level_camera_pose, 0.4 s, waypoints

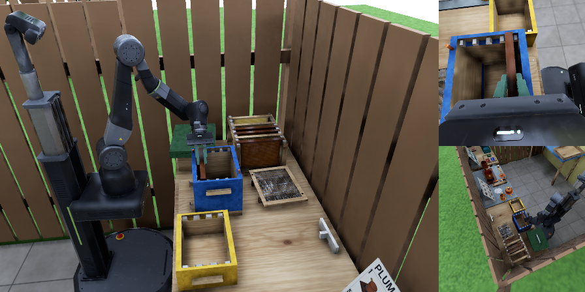R -94 745 1103, 6 80 -60, -100 0 -10, 19. Base. Camera 948, -1 52 85, 100 3 0
R476686526506580440400500490019 B500500500

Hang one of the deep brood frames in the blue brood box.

R477690526506580440401500490000
